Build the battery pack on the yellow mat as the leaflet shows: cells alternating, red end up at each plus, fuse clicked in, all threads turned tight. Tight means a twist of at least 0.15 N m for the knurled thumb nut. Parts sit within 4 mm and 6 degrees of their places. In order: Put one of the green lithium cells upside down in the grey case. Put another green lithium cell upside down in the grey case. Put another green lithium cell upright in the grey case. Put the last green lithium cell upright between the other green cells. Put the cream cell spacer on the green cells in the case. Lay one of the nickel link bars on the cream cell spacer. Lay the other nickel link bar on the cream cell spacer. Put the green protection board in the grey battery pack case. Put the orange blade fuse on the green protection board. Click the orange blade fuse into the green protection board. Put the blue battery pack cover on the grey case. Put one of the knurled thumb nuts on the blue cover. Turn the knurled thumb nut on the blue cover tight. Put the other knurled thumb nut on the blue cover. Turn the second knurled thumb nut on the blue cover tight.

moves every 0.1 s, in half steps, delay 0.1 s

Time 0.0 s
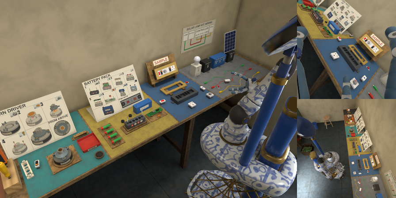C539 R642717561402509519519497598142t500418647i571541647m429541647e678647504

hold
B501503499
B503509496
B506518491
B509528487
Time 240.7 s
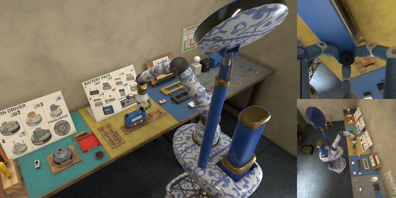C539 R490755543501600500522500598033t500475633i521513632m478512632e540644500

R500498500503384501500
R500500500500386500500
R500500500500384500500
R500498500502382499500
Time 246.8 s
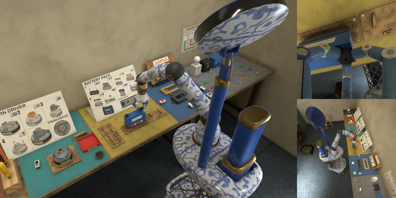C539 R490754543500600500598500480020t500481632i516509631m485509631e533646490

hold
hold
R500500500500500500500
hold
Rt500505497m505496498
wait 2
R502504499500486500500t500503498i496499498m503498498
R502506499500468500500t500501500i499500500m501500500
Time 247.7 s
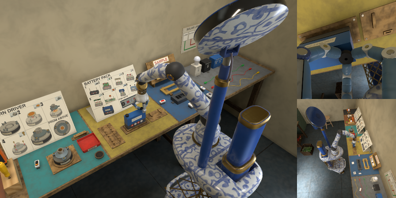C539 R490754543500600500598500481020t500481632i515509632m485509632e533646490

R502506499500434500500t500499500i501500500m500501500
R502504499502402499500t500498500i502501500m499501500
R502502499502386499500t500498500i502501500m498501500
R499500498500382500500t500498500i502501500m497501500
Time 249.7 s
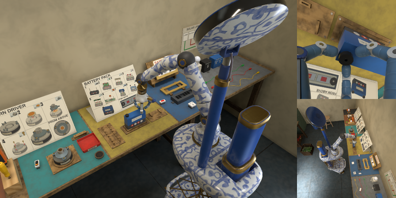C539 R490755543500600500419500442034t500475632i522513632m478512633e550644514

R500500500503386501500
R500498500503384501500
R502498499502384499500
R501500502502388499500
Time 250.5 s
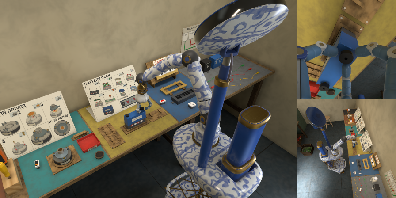C539 R490755543500600500563499422034t500475632i522513632m478512633e557648525

R500500500500498500500
R500498500
hold
R500500500500502500500t500503501i498499501m503499500
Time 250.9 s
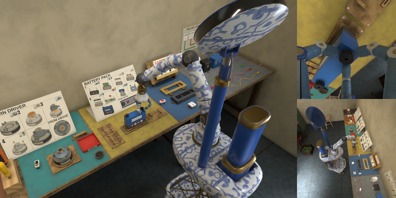C539 R490755543500600500565500424034t500475632i522513632m478512633e557648525

R500500500500504500500t500505501i496497501m505498500
R500500500500506500500t500505500
R502500499500508500500t500504500i496497500m505497500
R500500500500514500500t500503500i495497500m505497500
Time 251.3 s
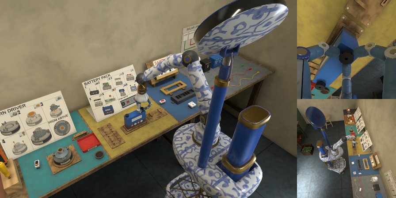C539 R490755543500600500562500422025t500479633i518511633m482510633e557648525

R500500500500530500500t500498500i495497500m505497500
R500500500500550500500t500500499i498499499m501499499
R500500500498576501500t500502498i496498497m504497497
R500502500498600501500t500506497i493498495m506496495
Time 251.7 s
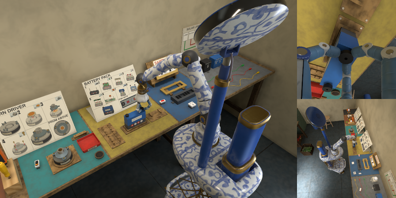C539 R490755543500600500537500407022t500479633i517509634m485509634e555646522

R500500500497610499500t500506497i493497495m507495495
R500500500497612499500m507495495
R500500500498612501500t500504498
R502500499498612501500
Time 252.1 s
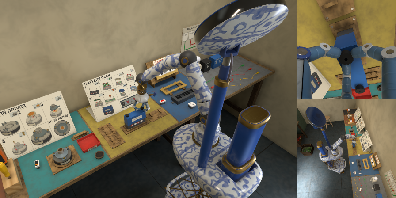C539 R490755543500600500458500409020t500481632i516508632m485509633e552645517

R502500499497614499500
R502500499497614499500
R502500499498612501500
R502500499498614501500
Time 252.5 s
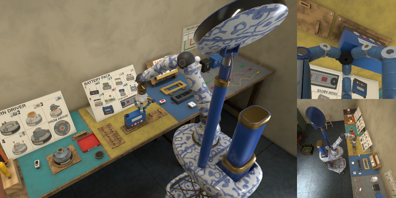C539 R490755543500600500404500472020t500481632i516508632m485509632e548643511

R502502499497614499500
R501502502497612499500
R500502500498612501500
R502502499500612500500i493498496m506494496
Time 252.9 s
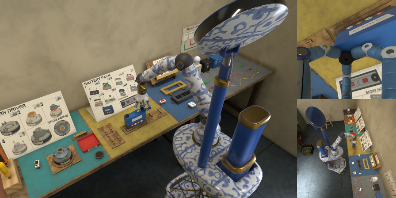C539 R490755543500600500416500554020t500481632i516508632m485509632e545643507

R502502499497614499500
R502502499498612501500
R502502499500610500500
R501502497500612500500
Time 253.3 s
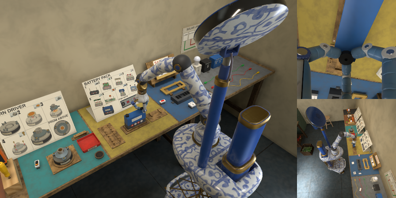C539 R491755543500600500484500599020t500481632i516509632m485509632e542643502

R500504500498614501500
R500504500498612501500
R502504499497612499500
R501504497497612499500
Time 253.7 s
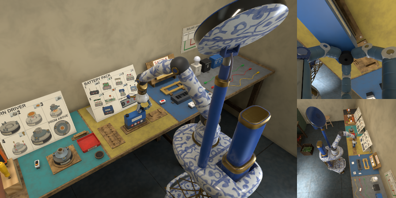C539 R491755543500600500564500577020t500481632i516509632m485509632e538644497

R501504497500612500500
R502504499500608500500e476510468
R502504499499592498500
R500504500499572498500
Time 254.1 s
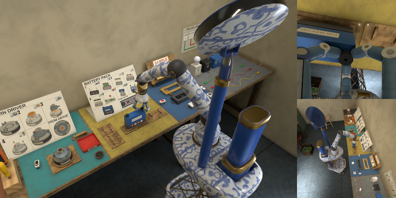C539 R491755543500600500600500507020t500480632i516508631m485508632e534646491

R500504500500542500500
hold
R502504499
hold
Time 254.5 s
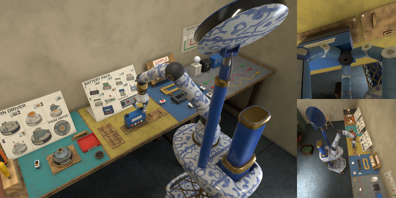C539 R491755543500600500598500480020t500480632i516508631m485508632e533646490

R500500500500500500500
hold
hold
hold
R500500500500500500500
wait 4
R502502499500488500500t500503499i497498499m503497498
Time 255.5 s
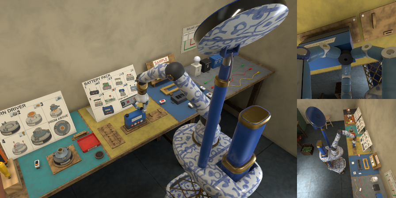C539 R490755543500600500598500480020t500480632i516508631m485508632e533646490

R502504499500470500500t500501500i499500500m501500500
R502504499502434499500t500499500i501500500m500501500
R499504498502400499500t500498500i502501500m499501500
R499502498502384499500t500498500i502501500m498501500
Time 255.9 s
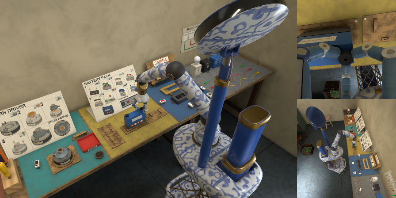C539 R491755543500600500599500515022t500479632i517509632m484508632e535645493

R500500500502382499500t500497500i502501500m497502500
R500500500502384499500t500496500i503501499m496503500
R500498500500384500500t500498500i503501499
R500498500500384500500t500499500
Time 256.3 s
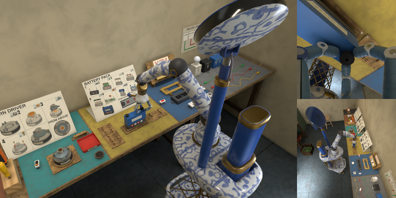C539 R491755543500600500561499579028t500476632i519511632m482510632e538644497

R500498500500384500500
R500498500502382499500i500501501m499501500
R499500503503384501500i500501501
R500500500500384500500
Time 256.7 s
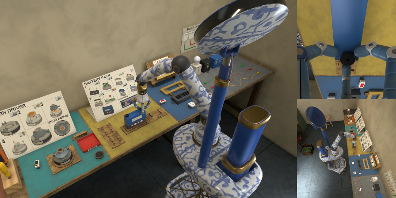C539 R491755543500600500467500594032t500475632i521512632m479512632e543643503

R500498500500384500500m499501501
R500498500502382499500
R500500500502384499500
R500500500502384499500
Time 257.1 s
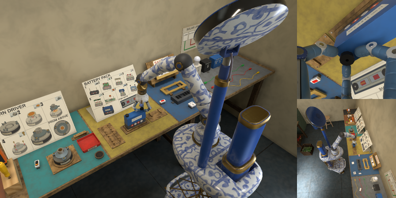C539 R491755543500600500407500536033t500475632i521512632m478513633e546643508

R500500500500384500500
R500498500500384500500
R500498500502384499500
R500498500503384501500
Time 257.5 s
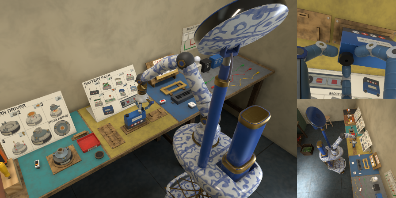C539 R491755543500600500413500451033t500475632i521512632m478513633e550644514

R500500500503384501500
R500500500502384499500
R500500500502384499500
R500498500502382499500
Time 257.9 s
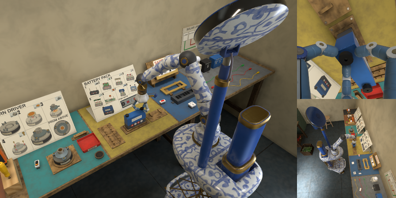C539 R491755543500600500482500402033t500475632i521512632m478513633e553645519

R500498500500388500500
R500500500500406500500
R500500500501428502500
R500500500501460502500
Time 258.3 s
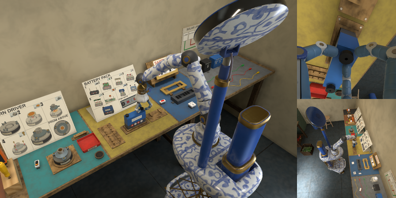C539 R491755543501600500555499416033t500475632i521512632m478513633e556648525

hold
hold
hold
R500498500500502500500t500503501i498499501m503498500
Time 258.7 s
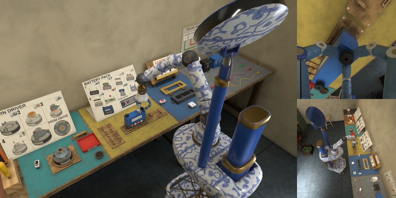C539 R491755543500600500564500423033t500475632i521512632m478513633e557648525

R500500500500506500500t500505501i496498501m505497500
R500500500500510500500t500505500
R502500499500514500500t500504500i495497500m505497500
R502500499500530500500t500503500i495497500m505497500
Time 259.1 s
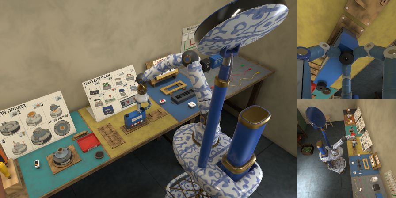C539 R491755543500600500559500419024t500480633i517510633m483510633e556647525

R500500500499548498500t500498500i495497500m502499500
R500500500497576499500t500500498i498499498m502499498
R500500500498600501500t500503497i495498496m505497496
R500500500498610501500t500506496i493497494m507495494
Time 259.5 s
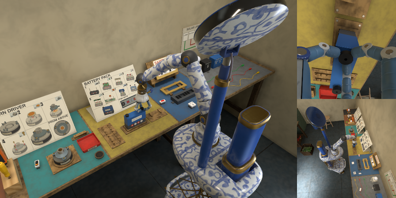C539 R491755543500600500508500400022t500480632i516508633m484510633e554646521

R500500500498612501500t500505497
R500500500497614499500t500504498
R502498499497612499500
R502498499500614500500
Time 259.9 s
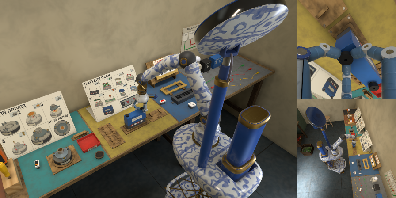C539 R490755543500600499431500427020t500481631i515508632m484509632e551644515

R502500499500614500500m507495496
R502500499497612499500
R503500501497612499500
R503500501498612501500
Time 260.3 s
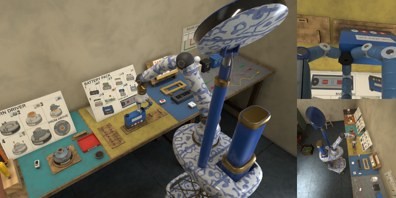C539 R491755543501600500400501503020t500481631i516509632m485509632e547643510

R502500499498614501500
R502500499498614501500
R502500499498612501500m506494496
R502502499498614501500
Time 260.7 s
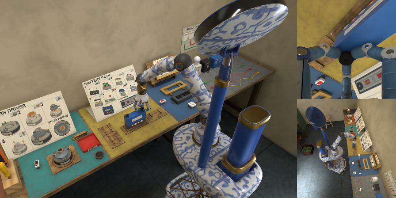C539 R491755543500600500437500577020t500481631i516508632m485509632e544643505

R502502499498612501500
R502502499498612501500
R502502499497614499500
R502502499499612498500
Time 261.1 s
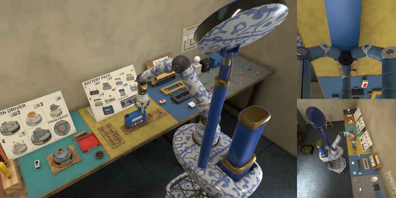C539 R491755543500600500506500600020t500481632i516508632m485509632e542643502

R500502500500612500500
R502502499500614500500
R502502499498612501500e477508472
R500502500498612501500
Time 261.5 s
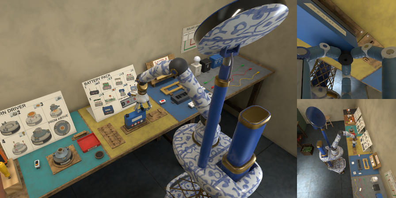C539 R491755543500600500579500562020t500480632i516508632m485508632e538644497

R500502500500610500500
R501502497499594498500
R501502497499572498500i493499497m505495496
R500502500500540500500
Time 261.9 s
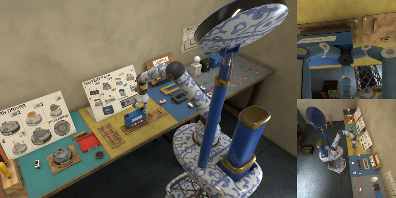C539 R491755543500600500599500487020t500480632i515508631m485508632e533646490

hold
R502502499
hold
R502502499500498500500t500503499i496498498m505496498
R500502500500488500500t500501499i498499499m502499499
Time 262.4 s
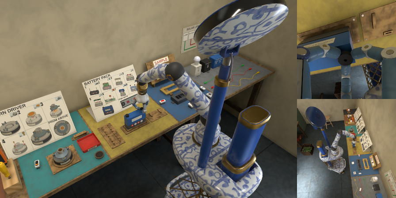C539 R491755543500600500598500481020t500480632i515509631m484508631e533646490

R500502500500472500500t500499500i501500500m500501500
R500502500500436500500t500499500i501501500m499501500
R499502498502400499500t500498500i502501500m498501500
R500500500502386499500t500498500i502501500m498501500
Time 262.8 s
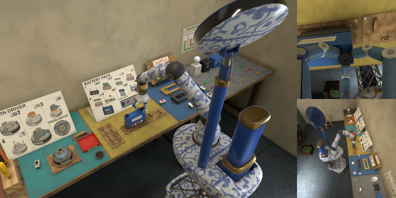C539 R491755543500600500599500515023t500478632i516510632m483508632e535645493

R500498500502382499500t500496500i504501500m496503500
R498498501501384502500
R500498500501384502500t500499500m498501500
R500498500502382499500i502501500m499501500
